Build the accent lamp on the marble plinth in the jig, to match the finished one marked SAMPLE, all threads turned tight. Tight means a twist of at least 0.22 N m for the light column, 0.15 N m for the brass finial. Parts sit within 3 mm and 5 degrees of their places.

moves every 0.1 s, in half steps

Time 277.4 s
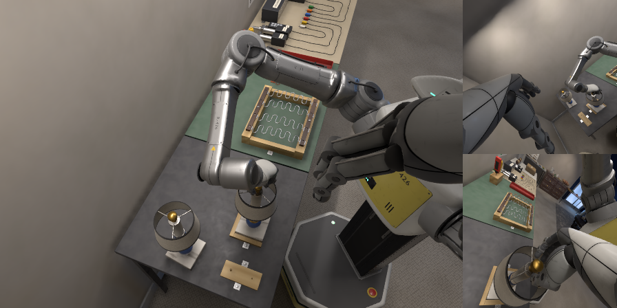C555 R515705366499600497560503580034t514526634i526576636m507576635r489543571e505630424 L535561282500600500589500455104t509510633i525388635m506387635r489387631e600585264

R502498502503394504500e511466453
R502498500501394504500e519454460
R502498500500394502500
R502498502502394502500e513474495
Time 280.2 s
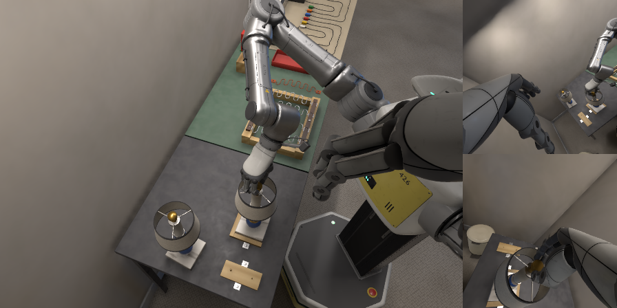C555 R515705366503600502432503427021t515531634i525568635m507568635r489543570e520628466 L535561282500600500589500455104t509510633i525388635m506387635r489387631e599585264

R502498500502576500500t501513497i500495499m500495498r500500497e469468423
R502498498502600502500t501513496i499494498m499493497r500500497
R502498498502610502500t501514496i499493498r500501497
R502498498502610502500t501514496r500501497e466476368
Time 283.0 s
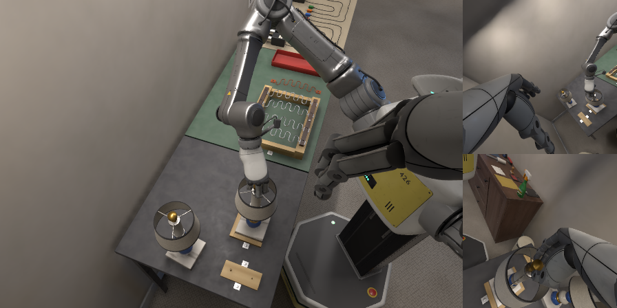C555 R515705366501600503516503401020t516532634i526568635m507568634r489546560e525618464 L535561283500600500589500455104t509510633i525388635m506387635r489387631e600585264

Rt500514496
Rt500514496
Rt500509498i499496499m500497499
Rt500501500i500499500m500499500e496506501
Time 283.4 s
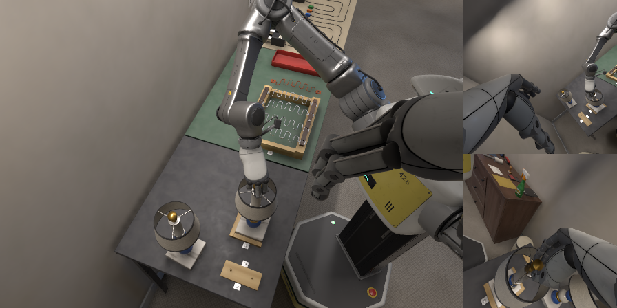C555 R515705366501600502515502401020t516532634i526568635m507568634r489546560e525618465 L535561283500600499589500455104t509510633i525388635m506387635r489387631e600585264

R504498499500496502500t500499500i500501500m500501500e492514502
Re492516502
R504500499500480500500t500500499i500501500m500501500
R504500499500442500500t500500499i500502500m500501500
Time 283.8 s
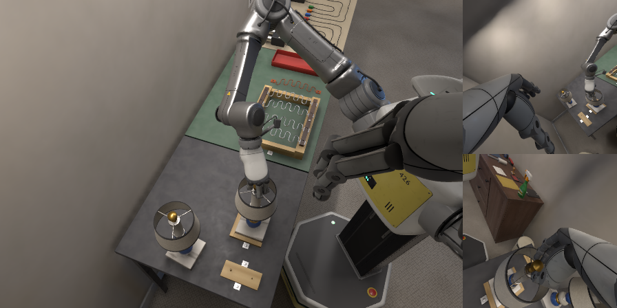C555 R515705366500600503522503402024t515529634i526569635m507570635r489546560e524621465 L535561283500600500589500455104t509510633i525388635m506387635r489387631e599585264

R502500500500410500500t500497500i500504500m500504500
R502500500500396500500t499496500i500504500m500504500
R502498500500394500500t500497500i500503500r500499502
R504498497500394500500t500499500i500502500m500502500r500499505
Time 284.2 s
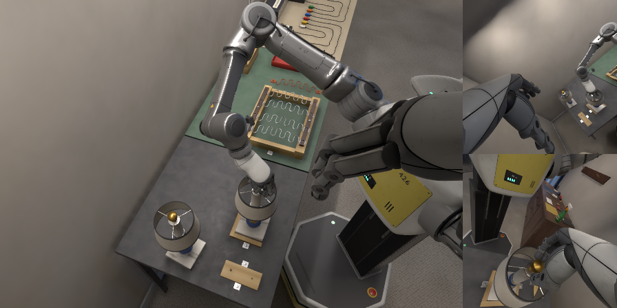C555 R515705366498600501580503440031t515526634i526573635m507574635r489546561e514630457 L534561283500600499589500455104t509510633i525388635m506387635r489387631e599585264

R506498497502394500500i500502500r500499506e454514409
R504498499502392500500m500501500r500499506
R502498500502392502500r500499505e469500404
R502500500502394502500m500501501r500499504e480490406
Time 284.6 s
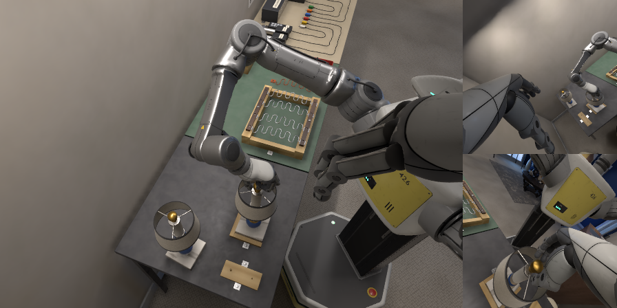C555 R515705366497600498599503514033t515526634i526575635m507575635r489544568e506632439 L535561282500600499589500455104t509510633i525388635m506387635r489387631e600585264

R502500500502396502500e489482411
R504498501502394502500
R502498502502392502500
R502498500502394502500t500500501r500500501e501484443
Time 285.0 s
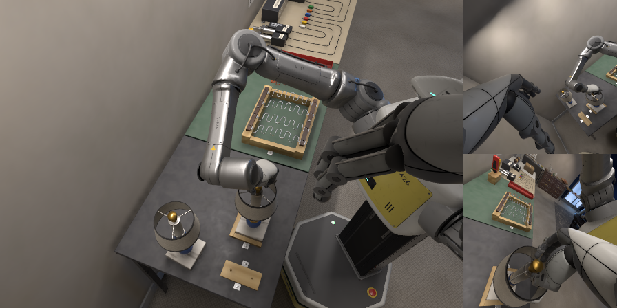C555 R515705366499600497568503573033t515526634i526575635m507576636r489544571e505629424 L535561282500600500589500455104t509510633i525388635m506387635r489387631e600585264

R502498500503394504500e509472451
R502498502501394504500e515464462
R502498502500394502500e525448473
R502496502500396502500e528448486
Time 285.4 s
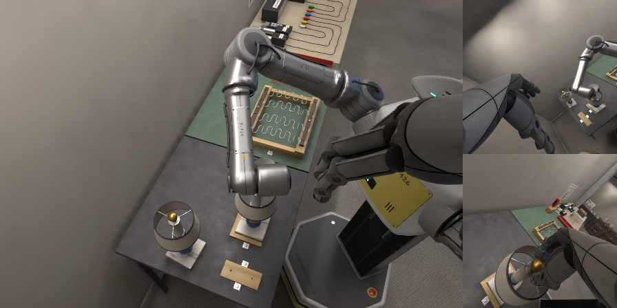C555 R515706366501600496488504599033t514526635i526575635m507576636r489544572e508621417 L535561282500600500589500455104t509510633i525388635m506387635r489387631e600585264

R500496502502394502500
R500496502500394502500
R500498502500394502500e513484544
R500498502500396502500
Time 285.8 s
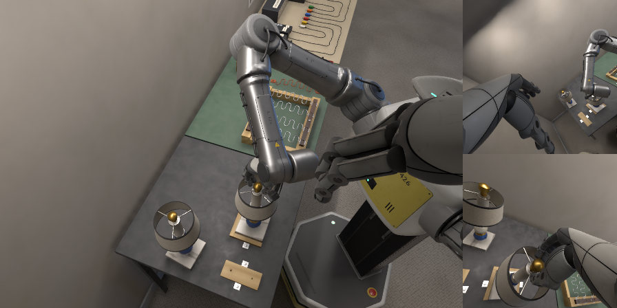C555 R515705366503600498422503562033t514526635i526575635m507576636r489544572e512616422 L535561282500600500589500455104t509510633i525388635m506387635r489387631e600585264

R502498502498394500500
R502498502498394500500
R503498504498396500500
R503498504498396500500
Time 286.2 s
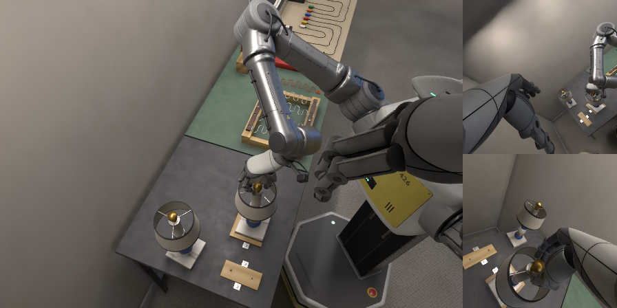C555 R515706365503600501401503490033t514526635i526575635m507576636r489544572e514618442 L535561282500600500589500455104t509510633i525388635m506387635r489387631e599585264

R502498502498394500500
R502498502496396501500e538540613
R502496502496410499500
R500496502496450499500
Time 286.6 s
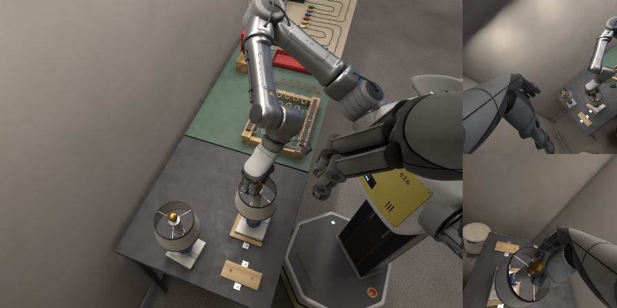C555 R516705366502600503433504426033t514526635i526575635m507576636r489544572e520625464 L535561283500600499589500455104t509510633i525388635m506387635r489387631e600585264

hold
hold
hold
hold
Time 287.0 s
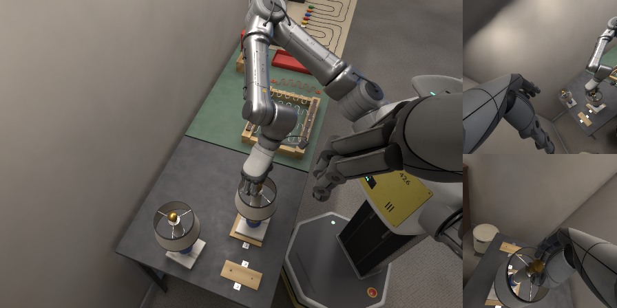C555 R515705366502600502438503422033t514526635i526575635m507576636r489544572e522626467 L535561282500600500589500455104t509510633i525388635m506387635r489387631e600585264

Rt500502500m500498500
R502498500500502500500t501505500i500497501m500495500
R502498500500504500500t501506500i500493501m500494500
R502498500500504500500t501506500i500493500m500494500
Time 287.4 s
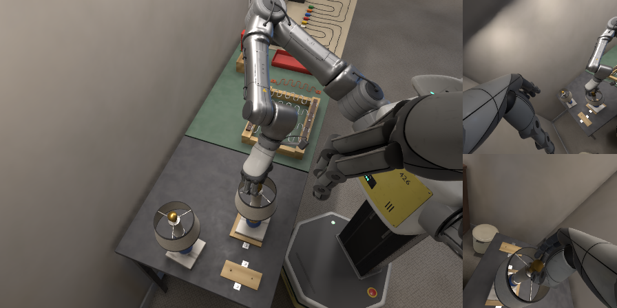C555 R515705366502600502437503422028t515529635i526574636m507572636r489544572e521626467 L535561283500600500589500455104t509510633i525388635m506387635r489387631e600585264

R504500499500504500500t500500499i500494500m500494500
R504500499500508502500t500504499i499497499m500498499
R502500500500520500500t501511497i499496498m499496497r500500498
R504498499500536500500t502517496i499494498m499494497r500500497
